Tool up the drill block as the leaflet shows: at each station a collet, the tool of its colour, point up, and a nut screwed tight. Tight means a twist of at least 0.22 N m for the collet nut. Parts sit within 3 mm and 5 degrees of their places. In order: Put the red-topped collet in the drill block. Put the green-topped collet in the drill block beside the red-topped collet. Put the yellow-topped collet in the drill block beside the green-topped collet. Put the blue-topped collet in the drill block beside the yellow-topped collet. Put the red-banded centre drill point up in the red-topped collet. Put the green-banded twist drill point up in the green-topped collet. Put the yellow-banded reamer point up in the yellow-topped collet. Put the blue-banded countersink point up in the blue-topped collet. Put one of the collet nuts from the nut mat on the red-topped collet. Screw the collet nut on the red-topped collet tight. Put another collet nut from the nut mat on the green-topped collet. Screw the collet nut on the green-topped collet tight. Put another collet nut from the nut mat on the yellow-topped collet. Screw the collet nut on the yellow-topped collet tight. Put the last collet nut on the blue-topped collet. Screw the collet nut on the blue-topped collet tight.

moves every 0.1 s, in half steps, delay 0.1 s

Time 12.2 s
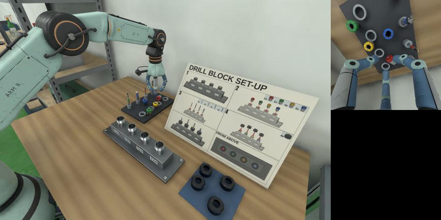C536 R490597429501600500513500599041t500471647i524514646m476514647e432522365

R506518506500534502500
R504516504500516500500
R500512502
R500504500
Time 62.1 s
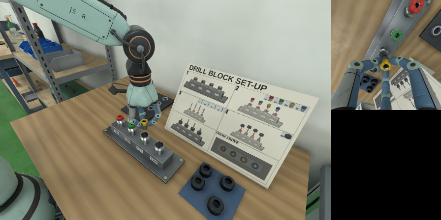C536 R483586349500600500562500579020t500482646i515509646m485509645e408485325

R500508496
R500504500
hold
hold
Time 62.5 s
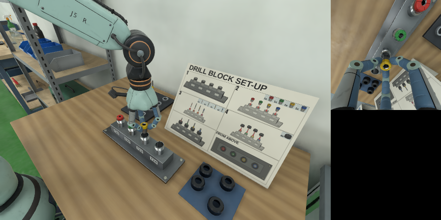C536 R483587348500600500561500579020t500482646i515509646m485509645e409486326

hold
R500504498
R500510498
R498518498
R498524500
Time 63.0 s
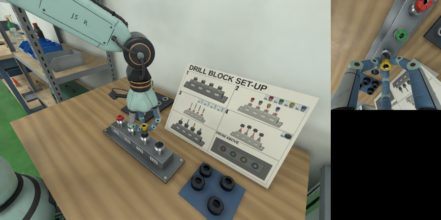C536 R483589348500600500561500579020t500482646i515509646m485509645e410486326

R500524500
R500520500
R500516500
R500512500
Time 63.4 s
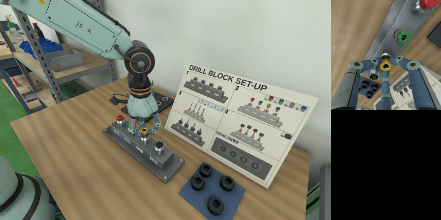C536 R483594348500600500561500579020t500482646i515509646m485509645e411487327

R500508500
R500506500t500509496i487493493m510495495
Rt500503499i496497498m503498499
R500502498t500499500i501501500m499501500
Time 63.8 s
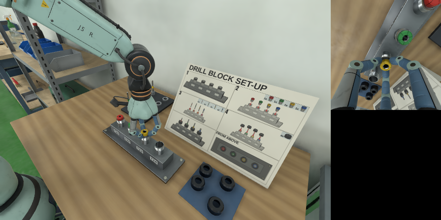C536 R483595348500600500561500579020t500482646i516509646m484509645e412487327

Rt500497500i503501500m497502500
Rt500495500i504502500m496502500
Rt500494500i506503500m495503500
Ri505503500m496502501
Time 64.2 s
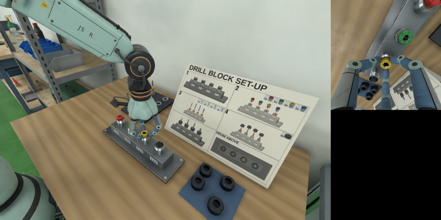C536 R483595348500600500561500579030t500476646i520511646m480511646e412487327

R500498500i503502500
R500484502
R498470506
R497464524
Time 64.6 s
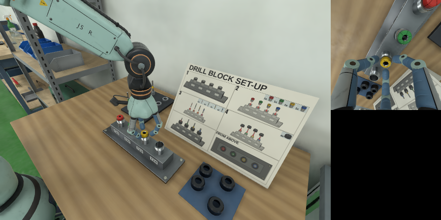C536 R483592348500600500561500579035t500474646i523513646m478512646e411486326

R494464546500498500500
R492480575
R491498597500496500500
R490508605
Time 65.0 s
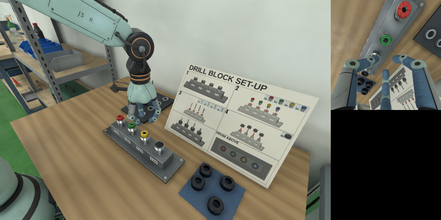C536 R481588363500600499560500580036t500474646i523513646m478512646e411487330

R488512607502496500500
R488514605
R488514607502496500500
R488514607
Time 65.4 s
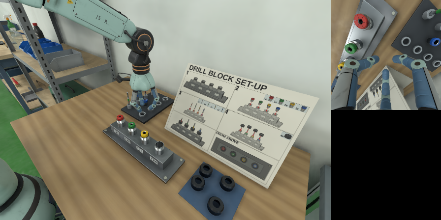C536 R479590386500600499558500581036t500474646i523513646m478512646e415492339

R488514609502496502500
R488514609502496502500
R490514605502496500500
R489520593
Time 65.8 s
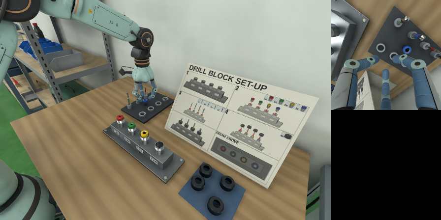C536 R476593410500600499556501583036t500474646i523513646m478512646e420501351

R490528579502498500500
R495534548502498500500
R499536522
R500524506
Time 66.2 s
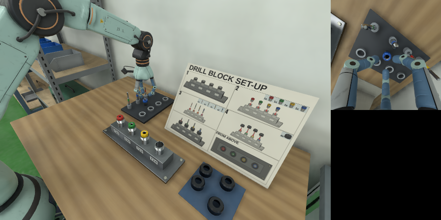C536 R475600421500600500555500584036t500474646i523513646m478512646e422508359

R500512500
hold
R500502500
hold
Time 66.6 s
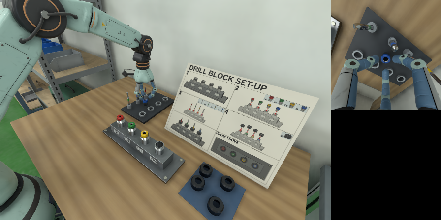C536 R475601422500600500555500584036t500474646i523513646m478512646e423508359

hold
R500506500
R500514498
R500522498
R500526500
R500524500
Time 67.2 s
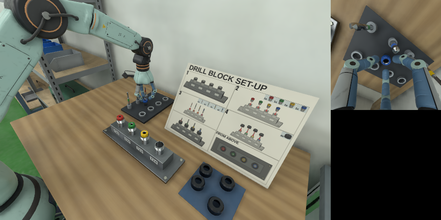C536 R475605421500600500555500584036t500474646i523513646m478512646e423509360

R500518500t500505500i495497500m504498500
R500510500t500509500i492495500
R500506500t500504500i496498500m504498500
Rt500504500i496498500m504498500
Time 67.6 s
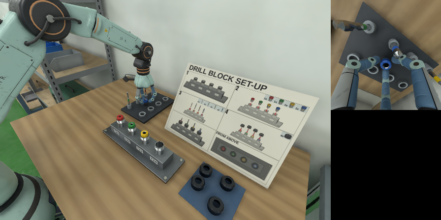C536 R475608421500600500555500584026t500480646i518510647m481511646e424510361

Rt500499500i500501500m504498500
Rt500502499i497498499m502499499
Rt500505498i493495497m506497497
R500498500i492495496
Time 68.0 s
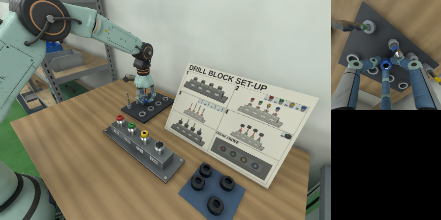C536 R475608421500600500555500584023t500480646i517510647m483510646e424510361

R500486498t500507497i491495495m507496496
R502472492t500507497i490495495m509495496
R508464470t500508496i490494495m509494495
R515466443t500509497i489494495m510494495
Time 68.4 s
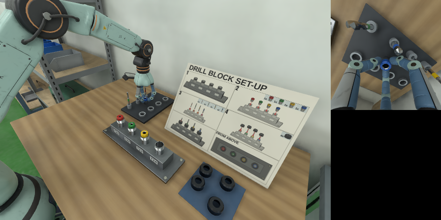C536 R475604419500600500555500584021t500481646i516509646m484509646e423507358

R522470419t500510496i487493494m512493494
R525474405t500511495i486492492m513492493
R527474398i485491492
R527474398
